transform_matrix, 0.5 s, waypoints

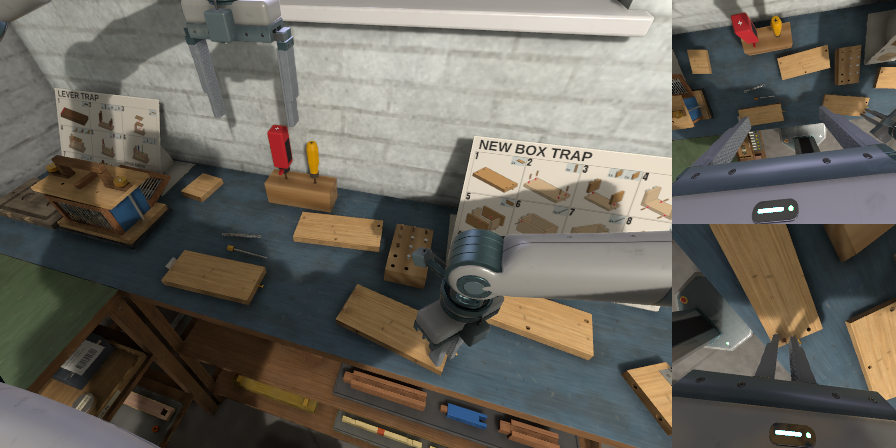R 424 -253 36, 0 -1 -100, 70 -71 1, 19. L 592 131 377, 0 0 -100, 0 -100 0, 128. Base. Camera 123 -168 636, 67 23 -70, 29 -96 -4
right matrix: 0.714 0.700 -0.003 0.424 0.700 -0.714 -0.011 -0.253 -0.010 0.006 -1.000 0.036; gripper: 0.019
left matrix: 1.000 0.000 -0.002 0.592 0.000 -1.000 0.001 0.131 -0.002 -0.001 -1.000 0.377; gripper: 0.128
base: 0.000 0.000 0.000

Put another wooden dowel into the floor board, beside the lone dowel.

right matrix: 0.714 0.700 -0.003 0.450 0.700 -0.714 -0.011 -0.241 -0.010 0.006 -1.000 0.071
left matrix: 1.000 0.000 -0.002 0.592 0.000 -1.000 0.000 0.131 -0.002 0.000 -1.000 0.377
